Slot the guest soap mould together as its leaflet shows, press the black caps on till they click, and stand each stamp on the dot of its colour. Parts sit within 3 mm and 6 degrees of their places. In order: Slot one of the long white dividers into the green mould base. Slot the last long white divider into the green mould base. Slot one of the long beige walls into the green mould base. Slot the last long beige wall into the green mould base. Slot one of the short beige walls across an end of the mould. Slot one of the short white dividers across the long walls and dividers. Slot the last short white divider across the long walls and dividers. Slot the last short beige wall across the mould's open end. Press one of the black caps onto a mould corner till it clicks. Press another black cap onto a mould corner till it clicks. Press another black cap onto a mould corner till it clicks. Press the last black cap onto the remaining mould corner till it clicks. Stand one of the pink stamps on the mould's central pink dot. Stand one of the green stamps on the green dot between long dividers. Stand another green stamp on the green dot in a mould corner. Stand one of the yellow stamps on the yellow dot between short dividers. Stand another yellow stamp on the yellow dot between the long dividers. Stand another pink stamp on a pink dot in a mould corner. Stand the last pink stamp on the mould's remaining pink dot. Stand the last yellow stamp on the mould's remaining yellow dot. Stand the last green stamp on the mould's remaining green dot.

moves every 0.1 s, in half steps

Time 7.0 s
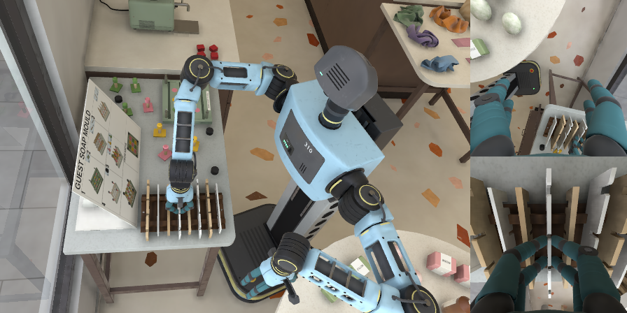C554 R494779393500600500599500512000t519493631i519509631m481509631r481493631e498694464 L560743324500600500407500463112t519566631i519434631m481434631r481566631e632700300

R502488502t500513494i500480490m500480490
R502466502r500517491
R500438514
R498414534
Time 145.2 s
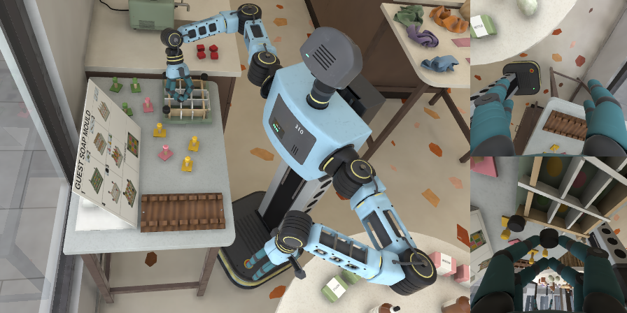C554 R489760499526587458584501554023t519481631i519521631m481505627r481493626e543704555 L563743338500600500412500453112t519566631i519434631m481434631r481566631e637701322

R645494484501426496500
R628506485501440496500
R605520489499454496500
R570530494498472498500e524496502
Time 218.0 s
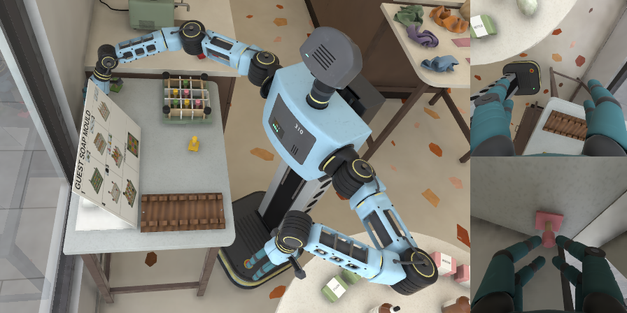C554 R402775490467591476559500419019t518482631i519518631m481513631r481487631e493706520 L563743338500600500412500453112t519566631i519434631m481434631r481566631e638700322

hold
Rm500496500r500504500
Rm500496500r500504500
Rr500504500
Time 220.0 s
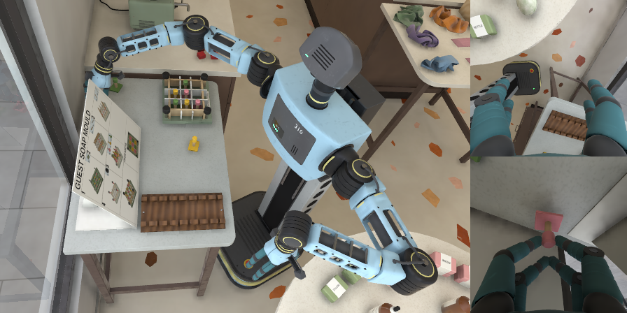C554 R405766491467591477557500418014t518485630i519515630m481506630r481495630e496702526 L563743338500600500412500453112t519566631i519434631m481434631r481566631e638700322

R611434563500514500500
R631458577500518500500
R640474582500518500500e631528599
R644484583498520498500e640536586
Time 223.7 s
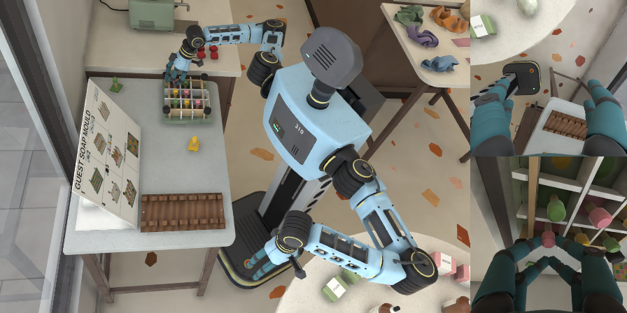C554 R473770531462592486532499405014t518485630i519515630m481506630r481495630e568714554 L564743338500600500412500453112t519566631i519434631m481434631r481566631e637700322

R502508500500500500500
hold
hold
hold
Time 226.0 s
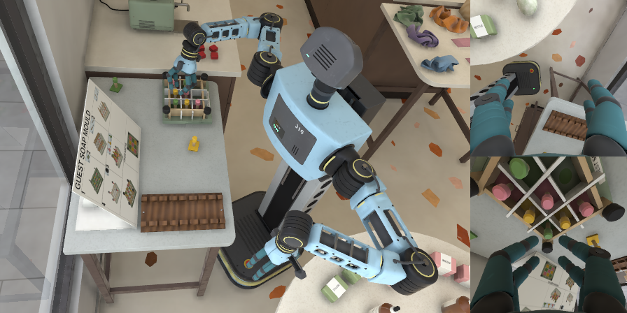C554 R483757507483593469588500452029t518478631i519523631m481523631r481477631e562710555 L564743338500600500412500453112t519566631i519434631m481434631r481566631e637700322

R539500413505406497500e426494504
R539500413504406499500e421492501
R539498413504408501500e417488498
R539498411504408501500e406486492
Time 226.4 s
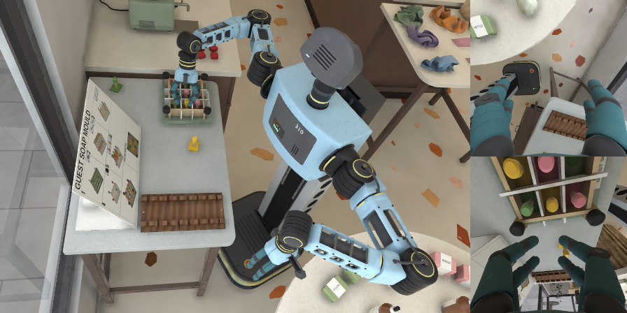C554 R489757492501595468600500503029t518478631i519523631m481523631r481477631e549709556 L563743338500600500412500453112t519566631i519434631m481434631r481566631e637700322

R539500411504408501500e397488485
R540502407504408503500
R541506403504410503500
R542518408504414503500
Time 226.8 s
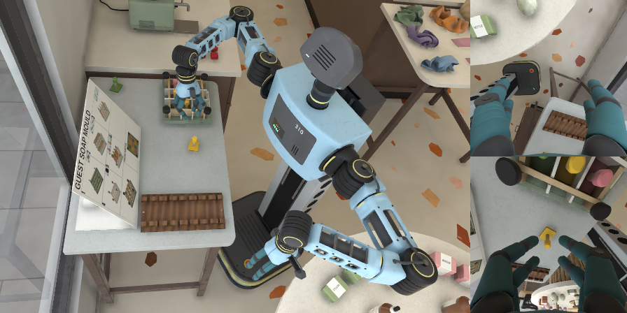C554 R496758477516596475585500553029t518478631i519523631m481523631r481477631e532706553 L563743338500600500412500453112t519566631i519434631m481434631r481566631e637700322

R538530417502422502500
R529542438500440502500
R520546463500466502500
R511540482
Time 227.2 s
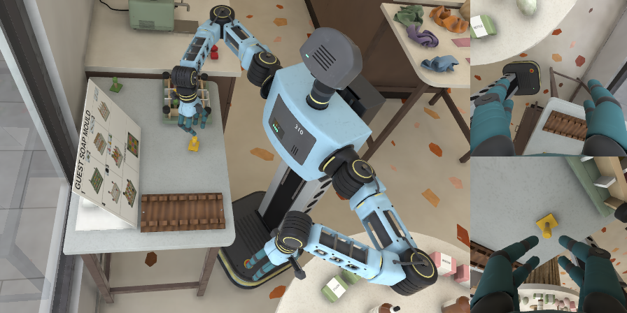C554 R501764465523596484559499580029t518478631i519523631m481523631r481477631e516704545 L563743338500600500412500453112t519566631i519434631m481434631r481566631e637700322

hold
hold
hold
hold
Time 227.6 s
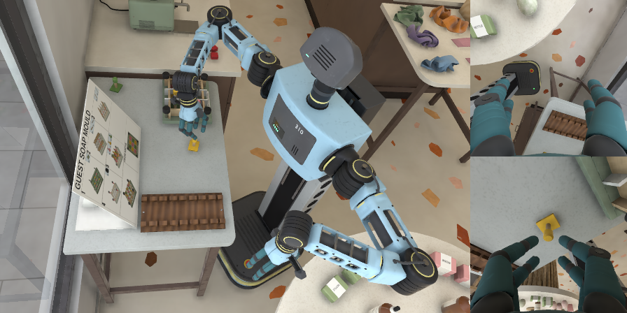C554 R501767465522596484558500581029t518478631i519523631m481523631r481477631e515704545 L564743338500600500412500453112t519566631i519434631m481434631r481566631e638700322

R507512495
R514524490
R520534489
R520538489
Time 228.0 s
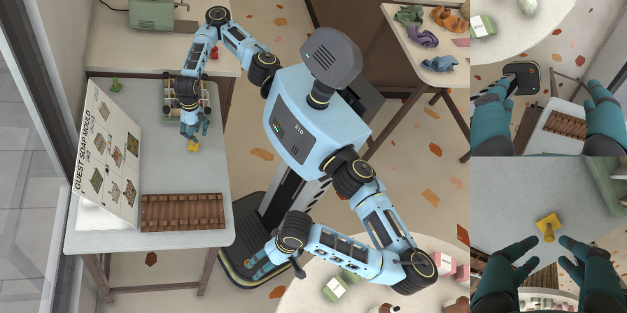C554 R503771463522596484559499581029t518478631i519523631m481523631r481477631e514704544 L563743338500600500412500453112t519566631i519434631m481434631r481566631e637700322

R518534491
R512526492t500504500i500496500m500496500r500504500
R507518497
R504510499t500505500m500496500r500504500
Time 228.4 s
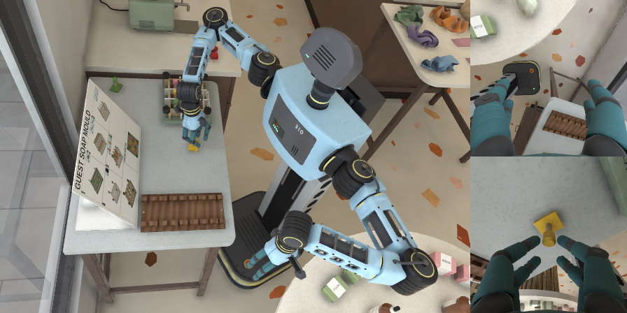C554 R505775462522596484559500581023t518481631i519520631m481520631r481480631e512705542 L563743338500600500412500453112t519566631i519434631m481434631r481566631e637700322

R504506501t500505500i500496500m500496500r500504500
Rt500504500i500496500m500496500r500504500
Rt500504500m500496500r500504500
Rt500499500i500501500m500496500r500504500
Rm500496500r500504500
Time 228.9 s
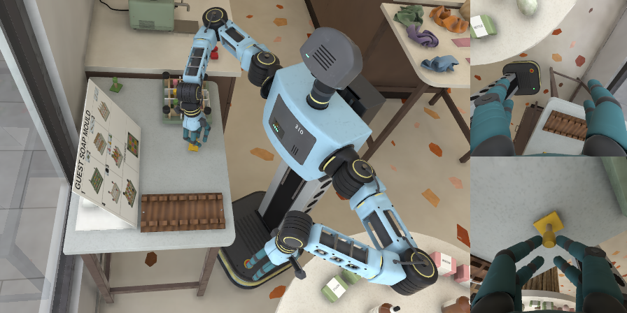C554 R505776462522596484559500581019t518483631i519519631m481514631r481486631e512705542 L564743338500600500412500453112t519566631i519434631m481434631r481566631e637700322

Rm500496500r500504500
Rm500496500r500504500
Rm500496500r500504500
Rm500496500r500504500
Rt500501500m500499500r500501500
Rt500506498i500492498m500494497r500507497
Rt500505500i500496500m500496500r500504500
Rt500500501i500501501
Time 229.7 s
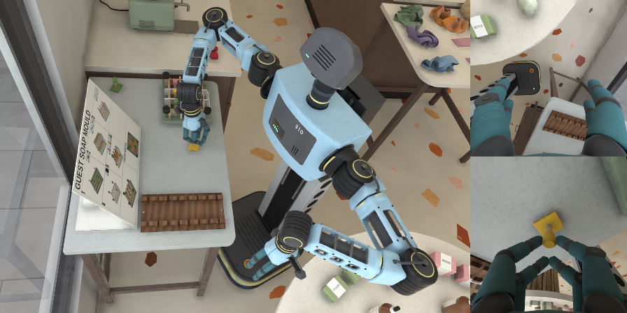C554 R505776462522596484559500581016t518485631i519518631m481507630r481493630e512705542 L563743338500600500412500453112t519566631i519434631m481434631r481566631e637700322

Rt500499500r500502501
R502488502t500503499i500496499m500499499r500502499
R502468502t500508497i500488496m500491495r500509495
R501440508t500513495i500481492m500484491r500516491
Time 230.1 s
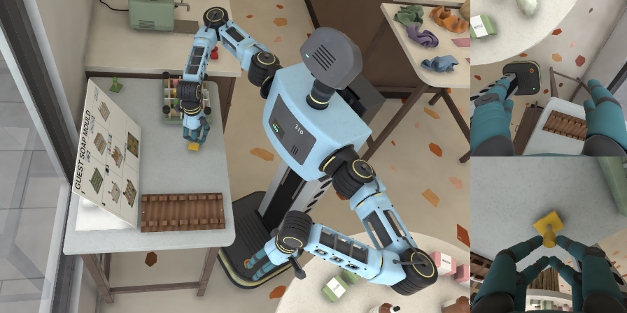C554 R505773462522596484559500581015t518486631i519517631m481506630r481494630e512705543 L563743338500600500412500453112t519566631i519434631m481434631r481566631e637700322

R501412516500496500500t500513494i500480491m500482490r500517490
R501398541500494500500m500483491
R500400575500490500500t500512495e579506546
R498420609500488498500e605520552
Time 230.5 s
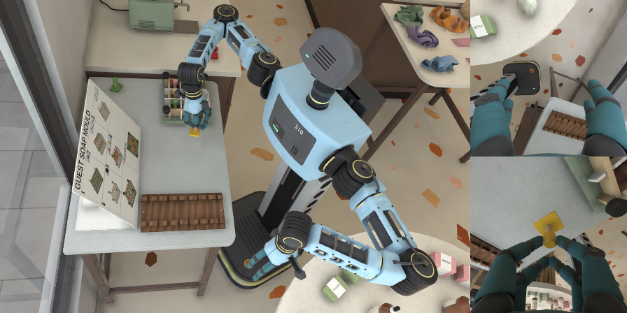C554 R505758469522596484556501583014t518487630i519517631m481506630r481495630e520704548 L563743338500600500412500453112t519566631i519434631m481434631r481566631e637700322

R497450635500486498500e626530550
R497476650500484498500e631530538
R496492656500484498500
R496498657502484498500e619496518
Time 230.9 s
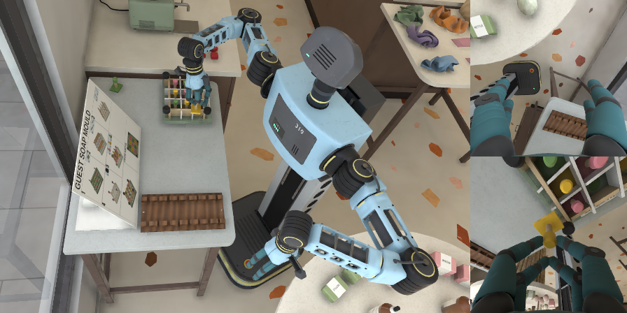C554 R504753493523596485549501587014t518487630i519517631m481506630r481495630e541708555 L564743338500600500412500453112t519566631i519434631m481434631r481566631e638700322

R496500657502486498500e607458512
R496500657504486499500e593442503
R496502657504486501500e577446499
R496510645504488501500e556448495
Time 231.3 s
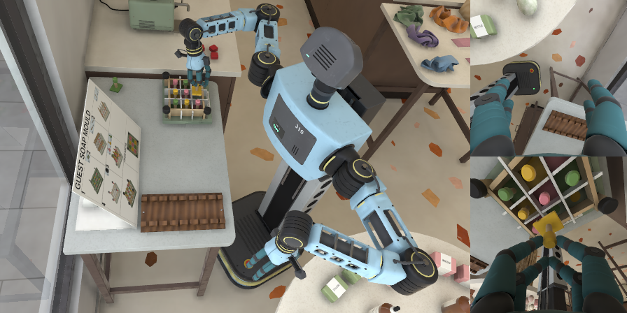C554 R503753518525596487543501590014t518487630i519517631m481506630r481495630e558702556 L564743338500600500412500453112t519566631i519434631m481434631r481566631e637700322

R497524625504490501500
R499534593
R499538555502496500500
R502534527
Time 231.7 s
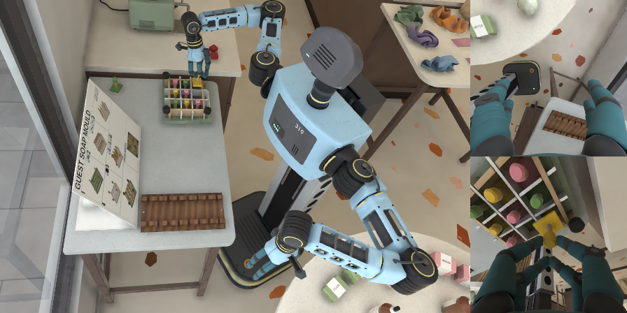C554 R502759532526596488540500592014t518487630i519517631m481506630r481495630e562698555 L564743338500600500412500453112t519566631i519434631m481434631r481566631e637700322

hold
hold
hold
hold
hold
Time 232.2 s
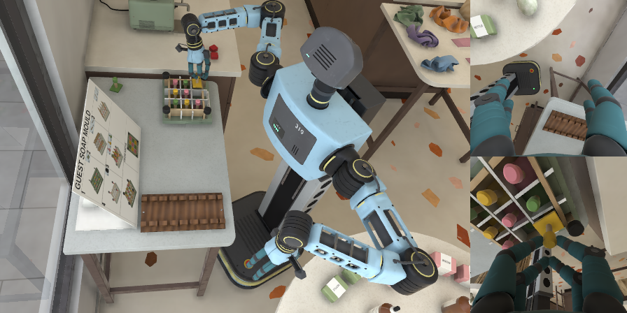C554 R503760533525596489539500592014t518487630i519517631m481506630r481495630e563697555 L564743338500600500412500453112t519566631i519434631m481434631r481566631e637700322

R500500498504500501500
R499502496508502501500
R499504496510504502500
R499508496
